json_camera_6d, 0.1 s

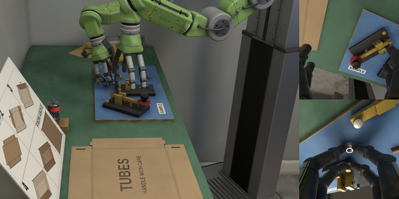R -152 -72 1695, 27 92 29, 39 -37 84, 10, tips 18 -12 147, 18 14 147, -18 10 147, -18 -10 147. L -68 -71 1395, -5 90 43, -45 -41 80, 126, tips 18 74 147, 18 -74 147, -18 -74 147, -18 74 147. Base. Camera 705, 5 -90 -43
{"right": {"position": [-0.152, -0.072, 1.695], "rotation": [-0.880, 0.113, 0.461, 0.392, -0.375, 0.840], "gripper": 0.010, "thumb": [0.018, -0.012, 0.147], "index": [0.018, 0.014, 0.147], "middle": [-0.018, 0.010, 0.147], "ring": [-0.018, -0.010, 0.147]}, "left": {"position": [-0.068, -0.071, 1.395], "rotation": [-0.893, 0.150, -0.423, -0.446, -0.406, 0.797], "gripper": 0.126, "thumb": [0.018, 0.074, 0.147], "index": [0.018, -0.074, 0.147], "middle": [-0.018, -0.074, 0.147], "ring": [-0.018, 0.074, 0.147]}, "base": [0.000, 0.000, 0.000]}

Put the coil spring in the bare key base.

{"right": {"position": [-0.152, -0.071, 1.696], "rotation": [-0.880, 0.113, 0.461, 0.392, -0.375, 0.840], "gripper": 0.008, "thumb": [0.018, -0.011, 0.146], "index": [0.018, 0.013, 0.146], "middle": [-0.018, 0.006, 0.147], "ring": [-0.018, -0.006, 0.147]}, "left": {"position": [-0.068, -0.071, 1.395], "rotation": [-0.893, 0.150, -0.424, -0.446, -0.406, 0.797], "gripper": 0.126, "thumb": [0.018, 0.074, 0.147], "index": [0.018, -0.074, 0.147], "middle": [-0.018, -0.074, 0.147], "ring": [-0.018, 0.074, 0.147]}, "base": [0.000, 0.000, 0.000]}
